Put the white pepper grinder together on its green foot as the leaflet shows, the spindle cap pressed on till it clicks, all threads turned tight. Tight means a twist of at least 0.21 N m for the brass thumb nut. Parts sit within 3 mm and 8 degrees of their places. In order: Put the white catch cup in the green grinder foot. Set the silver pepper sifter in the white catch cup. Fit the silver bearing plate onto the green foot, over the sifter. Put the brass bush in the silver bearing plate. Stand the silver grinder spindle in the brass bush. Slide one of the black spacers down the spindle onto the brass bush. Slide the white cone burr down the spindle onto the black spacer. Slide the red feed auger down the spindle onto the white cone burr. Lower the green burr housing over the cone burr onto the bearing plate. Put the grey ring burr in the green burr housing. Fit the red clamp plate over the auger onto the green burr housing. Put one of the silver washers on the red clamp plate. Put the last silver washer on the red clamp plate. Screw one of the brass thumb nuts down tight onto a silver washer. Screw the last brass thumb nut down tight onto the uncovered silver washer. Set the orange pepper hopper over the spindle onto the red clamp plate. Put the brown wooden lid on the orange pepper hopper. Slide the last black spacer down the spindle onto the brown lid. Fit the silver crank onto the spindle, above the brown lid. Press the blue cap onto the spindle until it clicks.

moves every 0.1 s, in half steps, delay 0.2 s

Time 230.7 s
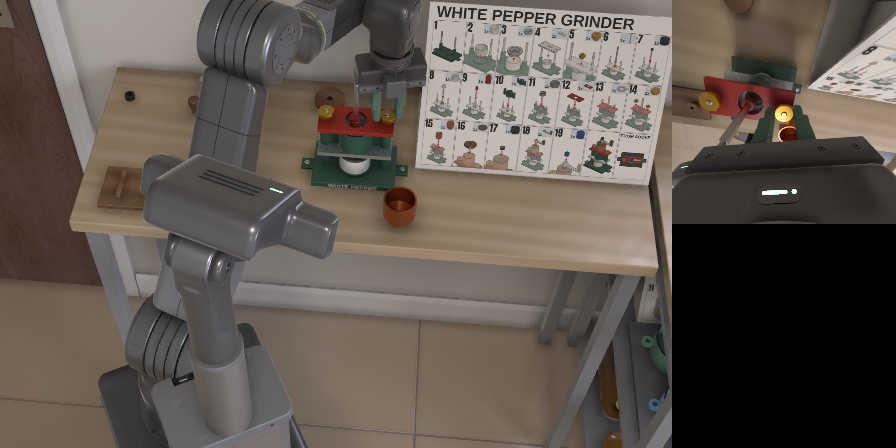C553 R524809542500600500598500518027e475705477

R497498496500520500500
R498498498500510500500
R498498498
hold
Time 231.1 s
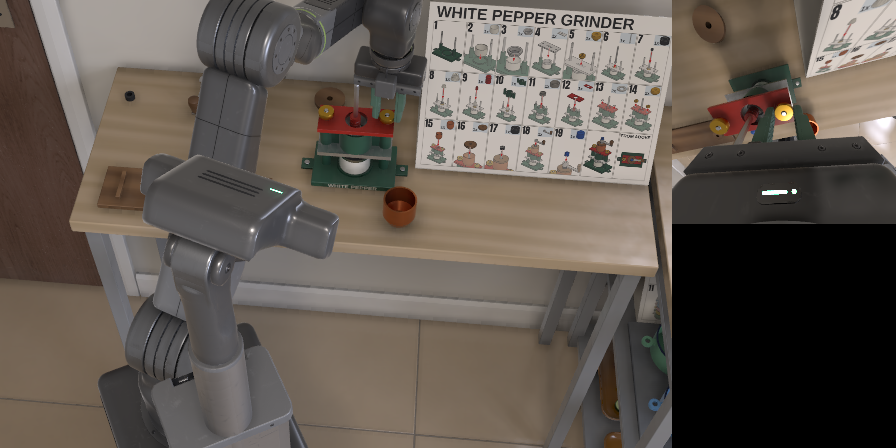C553 R524809542500600500597500476027e475705477

hold
R498498498500502500510
hold
hold
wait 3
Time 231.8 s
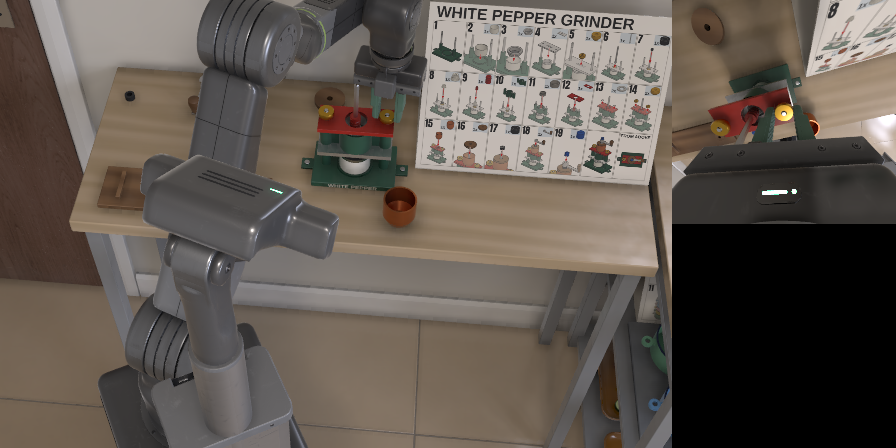C553 R524809542500600500596500473033e475705477

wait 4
R499500496
hold
R500500498
hold
